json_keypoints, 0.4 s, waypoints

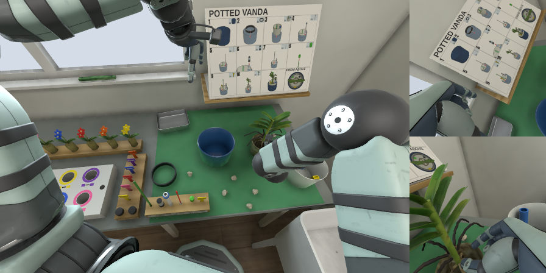R 568 -134 920, 75 42 -52, 41 -90 -13, 10, tips 13 23 104, 13 55 105, 5 37 62, -8 34 56. L 542 153 1202, 0 0 -100, -100 0 0, 61, tips 13 11 103, 13 -89 104, 5 -37 62, -8 -34 55. Base. Head 15 51. Camera 129 20 1445, 60 16 -78, 25 -97 0
{"right": {"points": [478.5, -183.8, 982.5, 561.9, -120.2, 922.2, 574.4, -147.4, 918.3], "thumb": [12.5, 23.1, 104.2], "index": [12.8, 55.2, 105.2], "middle": [5.3, 36.7, 62.5], "ring": [-8.4, 33.7, 55.5]}, "left": {"points": [542.2, 152.9, 1322.2, 501.5, 152.9, 1202.3, 582.2, 152.9, 1202.1], "thumb": [12.7, 10.6, 103.2], "index": [13.1, -88.9, 103.9], "middle": [5.3, -36.6, 62.5], "ring": [-8.5, -33.7, 55.4]}, "base": [0.0, 0.0, 0.000], "head": [0.255, 0.895]}

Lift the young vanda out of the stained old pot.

{"right": {"points": [509.6, -165.6, 961.3, 591.4, -101.0, 899.9, 604.1, -128.3, 895.7], "thumb": [13.1, 23.1, 104.8], "index": [12.6, 55.6, 105.3], "middle": [5.3, 36.6, 63.2], "ring": [-8.6, 33.7, 56.1]}, "left": {"points": [541.5, 152.8, 1322.8, 500.9, 152.8, 1202.9, 581.6, 152.8, 1202.7], "thumb": [12.6, 10.3, 103.3], "index": [13.4, -89.0, 104.2], "middle": [5.3, -36.6, 62.4], "ring": [-8.5, -33.7, 55.3]}, "base": [-0.1, 0.0, 0.000]}
